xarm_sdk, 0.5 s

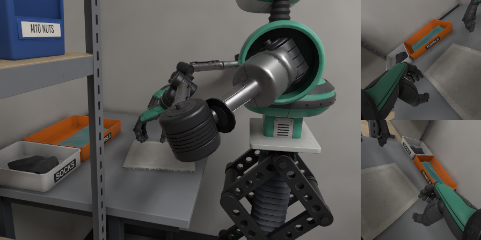R 423 -198 124, -5 5 -100, 84 55 -1, 45, tips 15 17 125, 21 77 125, 4 77 125, -13 77 122, -28 78 109. L 375 72 127, -1 -12 -99, -100 9 0, 44, tips 15 -17 124, 21 -76 125, 4 -77 125, -12 -77 122, -27 -79 110. Base. Camera 106 942 470, 20 -94 -29, -97 -22 5
right.set_servo_cartesian([422.5, -198.3, 124.0, -179.2, -3.8, 123.2])
right.set_gripper_position(395)
right.move_thumb(15.0, 17.1, 124.6)
right.move_index(21.3, 76.8, 125.4)
right.move_middle(4.2, 76.8, 125.5)
right.move_ring(-12.5, 77.1, 121.9)
right.move_little(-27.6, 78.4, 109.2)
left.set_servo_cartesian([375.0, 72.0, 127.1, -180.0, -6.7, -95.1])
left.set_gripper_position(391)
left.move_thumb(15.2, -17.3, 124.2)
left.move_index(21.0, -76.2, 125.3)
left.move_middle(3.9, -76.7, 125.5)
left.move_ring(-12.3, -76.9, 121.5)
left.move_little(-27.3, -78.7, 109.5)
base.move(0.0, 0.0, 0.0)

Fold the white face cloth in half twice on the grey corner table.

right.set_servo_cartesian([436.3, -198.6, 123.8, -182.3, -6.3, 101.4])
right.set_gripper_position(397)
right.move_thumb(15.0, 16.5, 124.5)
right.move_index(20.5, 77.7, 125.8)
right.move_middle(3.5, 77.5, 125.5)
right.move_little(-27.7, 77.8, 109.7)
left.set_servo_cartesian([393.8, 82.9, 126.6, -179.9, -6.7, -83.9])
left.set_gripper_position(393)
left.move_thumb(15.2, -17.4, 124.2)
left.move_index(21.0, -76.9, 125.6)
left.move_middle(3.9, -77.2, 125.5)
left.move_ring(-12.1, -76.8, 121.3)
left.move_little(-27.3, -78.9, 109.5)
